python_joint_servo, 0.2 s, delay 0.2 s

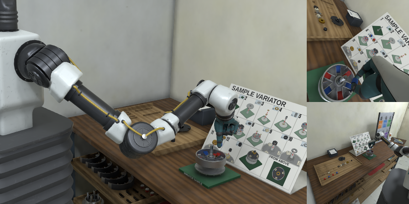R joints 30 41 84 56 -82 -25, 536 -449 132, 0 0 -100, 92 39 0, 3, tips 15 34 124, 16 58 126, 6 45 62, -10 43 56, -22 42 51. Torso joints 398. Base. Camera -700 -1221 761, 71 63 -32, 67 -74 4
arm.servo_j([0.522, 0.724, 1.472, 0.971, -1.423, -0.437])
arm.gripper.move(0.003)
arm.move_thumb(0.015, 0.034, 0.124)
arm.move_index(0.016, 0.058, 0.126)
arm.move_middle(0.006, 0.045, 0.062)
arm.move_ring(-0.010, 0.043, 0.056)
arm.move_little(-0.022, 0.042, 0.051)
torso.move(0.398)
base.move(0.000, 0.000, 0.000)

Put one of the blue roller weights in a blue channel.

arm.servo_j([0.486, 0.700, 1.436, 0.956, -1.364, -0.475])
arm.gripper.move(0.000)
arm.move_thumb(0.017, 0.045, 0.121)
arm.move_index(0.018, 0.047, 0.122)
arm.move_middle(0.006, 0.044, 0.063)
arm.move_ring(-0.010, 0.044, 0.056)
